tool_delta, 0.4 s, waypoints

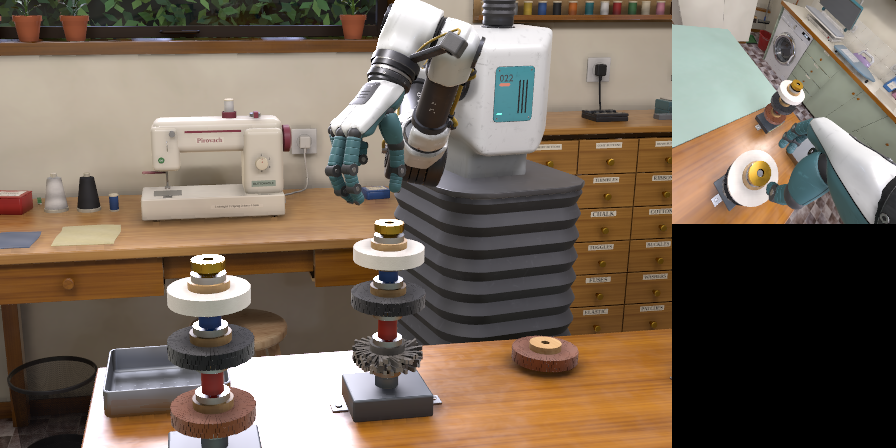R 51 244 1117, 14 99 -4, -80 9 -59, 51, tips 15 15 124, 23 81 125, 6 81 125, -10 40 65, -21 39 59. Base. Camera 551, 0 25 97, 100 0 0

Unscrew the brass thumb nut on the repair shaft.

R511490516490488513487t500500500i500499500m501498501r500500502l500499501 B500500500
